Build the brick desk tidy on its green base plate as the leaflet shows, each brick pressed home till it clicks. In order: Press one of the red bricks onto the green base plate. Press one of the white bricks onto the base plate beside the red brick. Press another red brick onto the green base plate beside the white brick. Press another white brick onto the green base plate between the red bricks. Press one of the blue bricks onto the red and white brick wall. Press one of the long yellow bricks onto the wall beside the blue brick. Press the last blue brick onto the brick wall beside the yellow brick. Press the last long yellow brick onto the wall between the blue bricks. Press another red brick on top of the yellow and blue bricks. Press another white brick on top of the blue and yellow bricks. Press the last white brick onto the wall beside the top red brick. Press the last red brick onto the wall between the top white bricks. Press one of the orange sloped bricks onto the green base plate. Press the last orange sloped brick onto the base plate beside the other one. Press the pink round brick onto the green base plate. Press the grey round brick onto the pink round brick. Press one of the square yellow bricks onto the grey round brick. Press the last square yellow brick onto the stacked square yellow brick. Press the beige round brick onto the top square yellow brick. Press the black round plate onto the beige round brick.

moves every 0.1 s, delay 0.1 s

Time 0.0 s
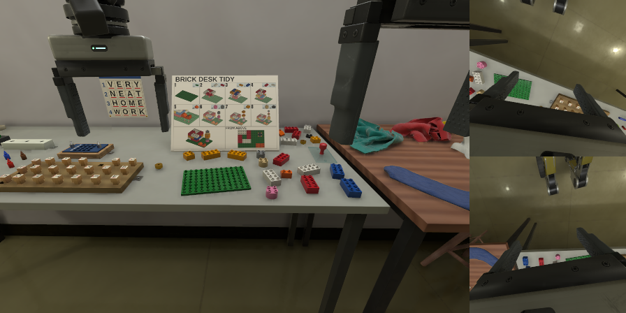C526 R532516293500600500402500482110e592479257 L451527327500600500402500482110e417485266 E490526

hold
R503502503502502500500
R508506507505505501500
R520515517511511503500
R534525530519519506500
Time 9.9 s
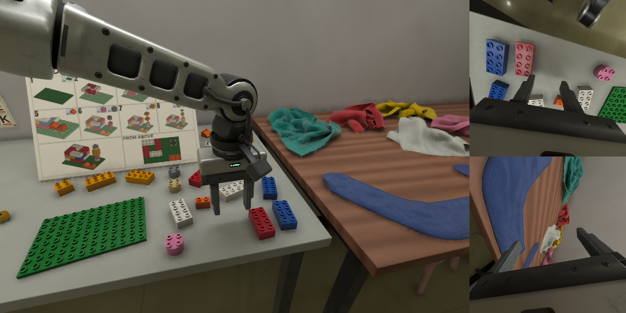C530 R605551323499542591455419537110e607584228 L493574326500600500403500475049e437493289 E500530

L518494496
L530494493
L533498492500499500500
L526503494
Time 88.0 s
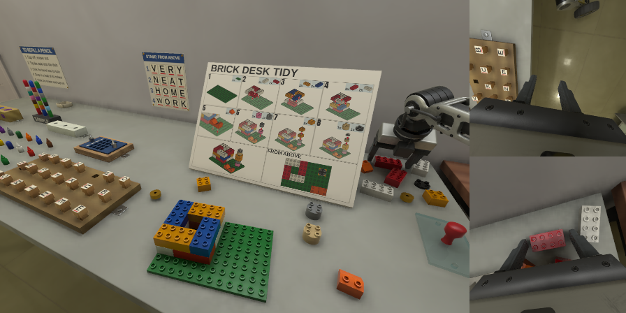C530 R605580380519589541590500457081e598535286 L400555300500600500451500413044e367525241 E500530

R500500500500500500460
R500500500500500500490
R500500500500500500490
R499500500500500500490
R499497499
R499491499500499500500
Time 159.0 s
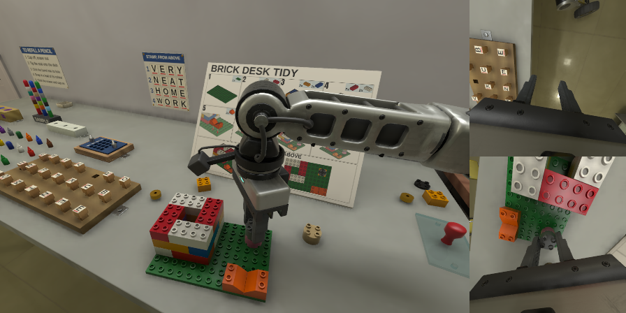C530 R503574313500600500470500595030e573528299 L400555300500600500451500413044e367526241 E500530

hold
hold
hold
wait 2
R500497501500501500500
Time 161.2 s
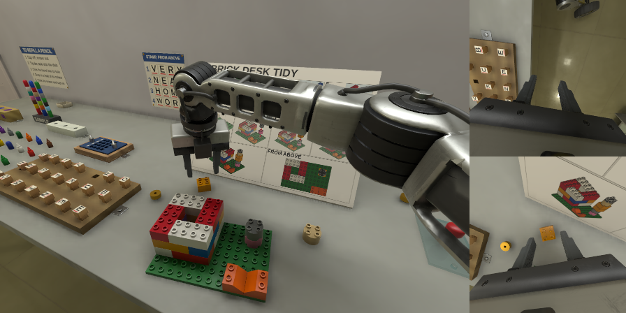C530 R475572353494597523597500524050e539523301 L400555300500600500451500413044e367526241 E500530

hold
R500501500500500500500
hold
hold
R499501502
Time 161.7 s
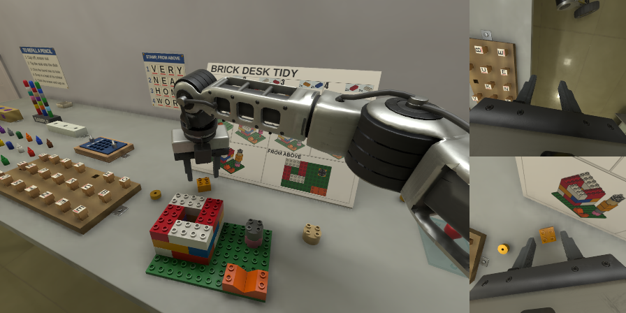C530 R475574353494597524597500524050e539525301 L400555300500600500451500413044e367526241 E500530

R499504504500499500500
R499509503
R499514501
R500514500
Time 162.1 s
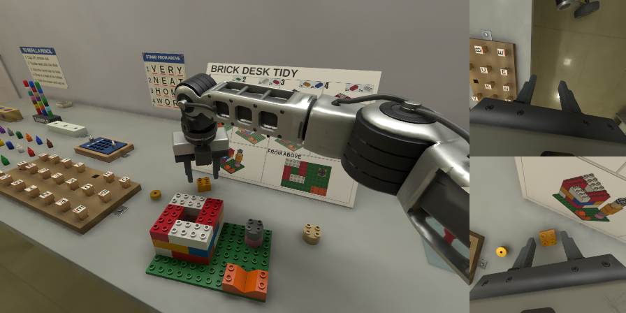C530 R475576355494597523597500525050e538526301 L400555300500600500451500413044e367526241 E500530

R500511499
R500506500
R500503500
hold
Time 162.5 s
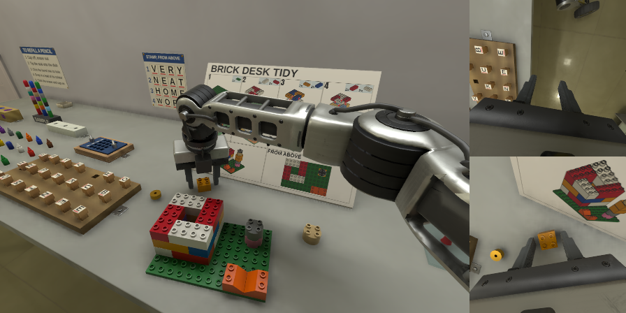C530 R475580355494597523597500525050e538528302 L400555300500600500451500413044e367526241 E500530

hold
R500500500500500500460
R500499500500500500460
R500499500500500500468
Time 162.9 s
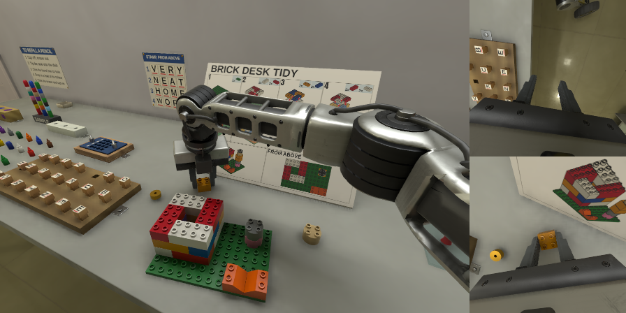C530 R475580354494597523597500525030e538528302 L400555300500600500451500413044e367526241 E500530

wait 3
R500499500
R500494499500499500500
R502484496500497500500
R510466486499489499500
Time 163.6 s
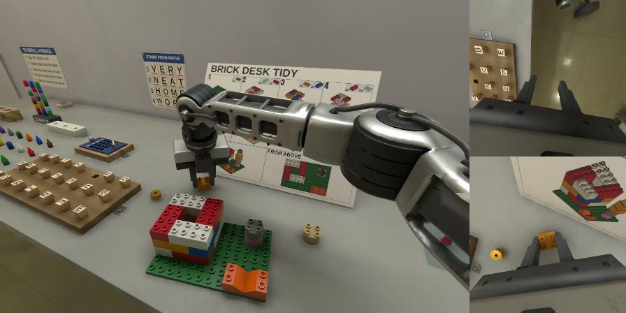C530 R475579354494597523597500525030e538528302 L400555300500600500451500413044e367526241 E500530

R518452474498480499500
R526455462498471499500
R531467455497466499500
R533482452498463499500
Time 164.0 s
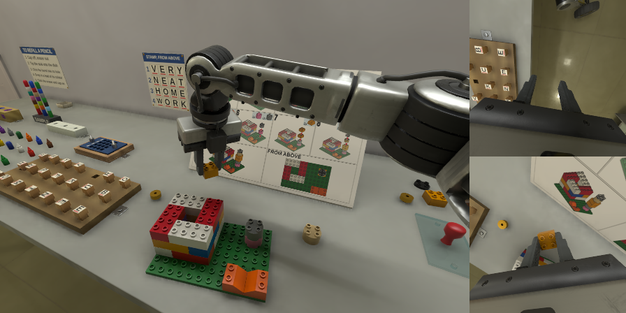C530 R482563344489597520586499550030e551520301 L400555300500600500451500413044e367526241 E500530

R533493451499462500500
R532501451499463501500
R530505454500465502500e546510486
R523513465500473501500
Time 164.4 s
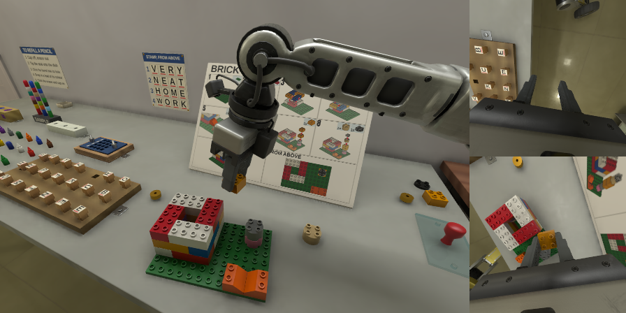C530 R495558324480597511549500587030e574521298 L400555300500600500451500413044e367526241 E500530

R515520477500483501500
R507519489499491500500
R503513496
R500506500
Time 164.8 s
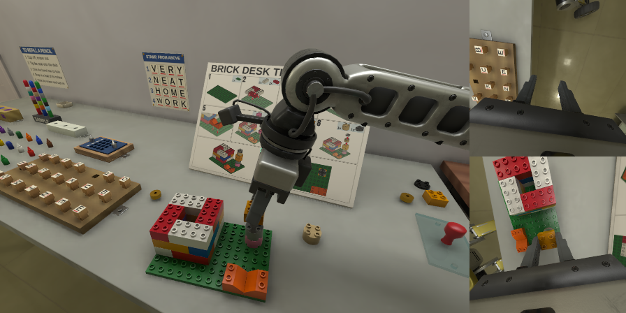C530 R503564313476597505522500598030e584525294 L400555300500600500451500413044e367526241 E500530

hold
R500500500
hold
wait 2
R500503500
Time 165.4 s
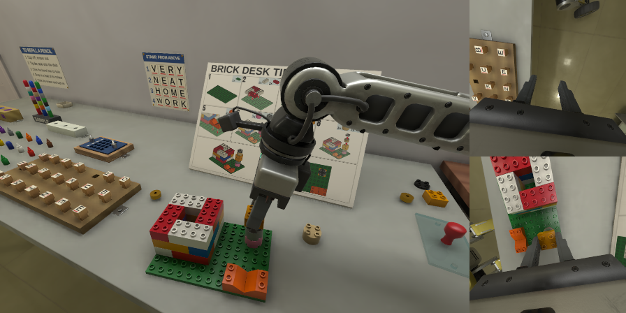C530 R503566313477597505522500598030e584526294 L400555300500600500451500413044e367526241 E500530

R499505500
R499506500
R500506500
R500508500
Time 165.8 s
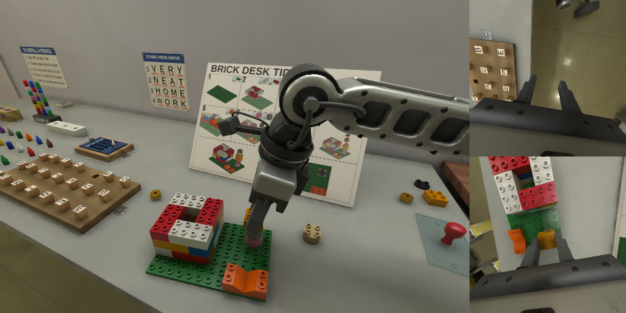C530 R502568313477597505522500598030e584527295 L400555300500600500451500413044e367526241 E500530

R500509500
R500512500
R499513500499500499500
R499514500
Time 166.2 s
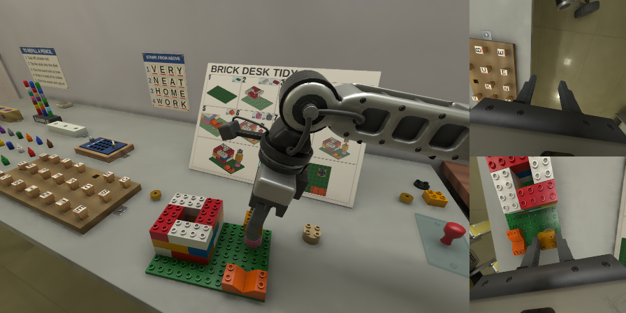C530 R502569314476597505522500598030e584528295 L400555300500600500451500413044e367526241 E500530

R500514500
R501509500
R501504500
R501502500
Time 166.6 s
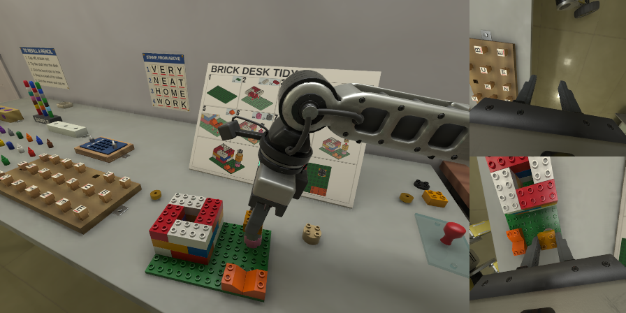C530 R502569314476597505522500598030e585528295 L400555300500600500451500413044e367526241 E500530

R501500500500500500500
hold
hold
hold
R500500500500500500520
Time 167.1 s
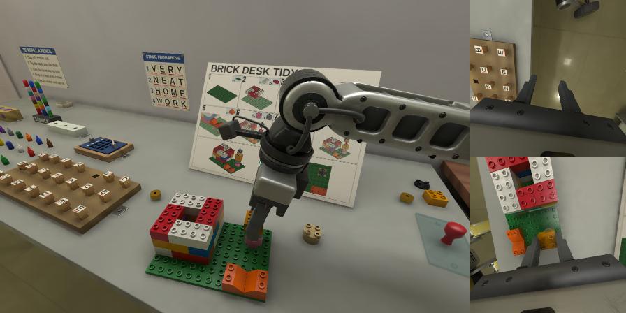C530 R503569313477597505522500598030e585528295 L400555300500600500451500413044e367526241 E500530

hold
hold
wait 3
R500497500
R501492500
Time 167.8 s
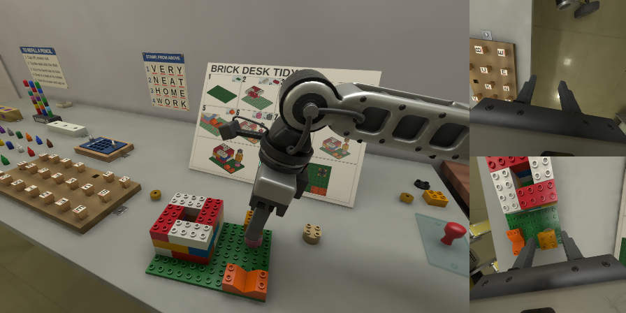C530 R503569313477597505522500598050e585528295 L400555300500600500451500413044e367526241 E500530

R512485503500500499500
R531479508499500498500
R549480513499501497500
R562489517499501496500
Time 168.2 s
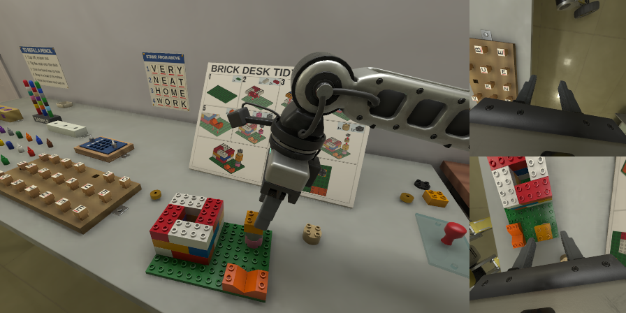C530 R509563315478597505522500598050e588526292 L400555300500600500451500413044e367526241 E500530

R568496519499501495500
R571500519499501495500
R571501518499502495500e527500473
R571501518498502495500
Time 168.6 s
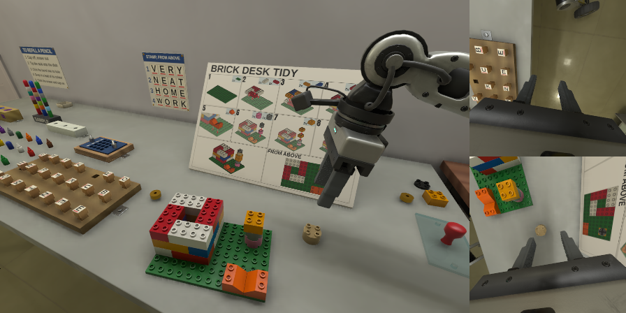C530 R540560324485599503524500597050e605527279 L400555300500600500451500413044e367526241 E500530

R571500519499501495500
R571501519499501495500
R571504519499502495500
R571509520499502494500
